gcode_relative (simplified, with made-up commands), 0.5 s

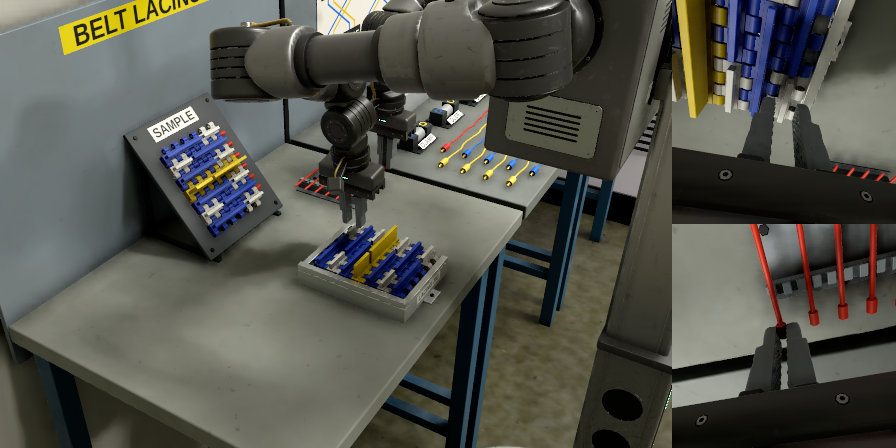R 490 -230 47, 0 0 -100, 100 0 0, 7. L 413 39 73, 1 -12 -99, 100 0 1, 18. Base. Camera -181 1057 815, 44 -71 -54, -85 -53 0

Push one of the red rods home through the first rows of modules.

T1 G91 G1 X-87.9 Y30.1 Z22.8 A0.0 B0.0 C0.0 S0.0
T2 G91 G1 X-19.0 Y73.3 Z40.4 A1.6 B0.3 C0.0 S17.8
